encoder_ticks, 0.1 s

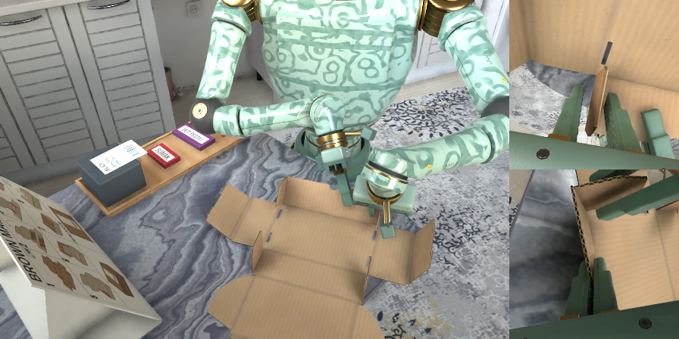R joints 61 11 -82 114 44 -99 29, 454 91 35, 55 38 -74, 81 -6 58, 2. L joints 79 29 -72 84 141 -140 105, 486 164 47, -41 3 -91, -7 -100 0, 24. Torso joints 212. Base. Camera 1196 124 752, -72 -24 -65, -28 96 -5
2744,2171,1118,3343,2553,926,2373,2,2951,2374,1227,3008,3648,457,3242,24,212,0,0,2048

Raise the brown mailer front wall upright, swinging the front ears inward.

2754,2167,1138,3326,2611,924,2362,0,2976,2372,1216,2997,3672,451,3245,24,212,0,0,2048
